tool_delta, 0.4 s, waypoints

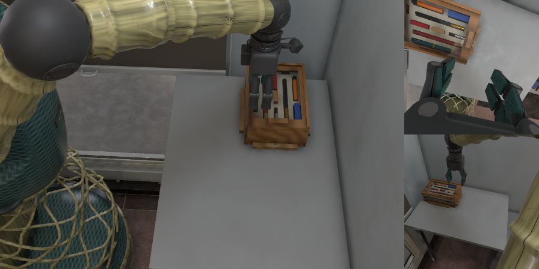R 124 847 799, 0 100 0, -6 0 -100, 70. Camera 1074, -1 78 62, 100 1 0

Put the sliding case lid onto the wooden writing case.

R499500497500499500500
